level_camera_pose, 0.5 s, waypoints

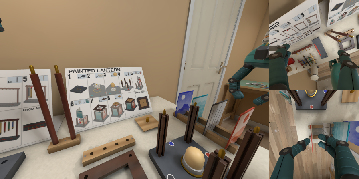R 345 100 253, -12 99 4, -41 -8 91, 22, tips 0 -20 146, 12 19 146, -12 19 146. L -394 -84 246, 0 100 -1, 100 0 -7, 126, tips 0 75 145, 12 -74 147, -12 -74 147. Base. Camera 292, 0 29 96, 100 0 0
R586525313488599504459492591022t500500500i500500500m500500500 L401479311500600499600500493126t500500500i500500500m500500500 B500500500

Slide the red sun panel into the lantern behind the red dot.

R590525313496600507458492590022t500499500i500499500m500501500 L401479312500600500600500492126
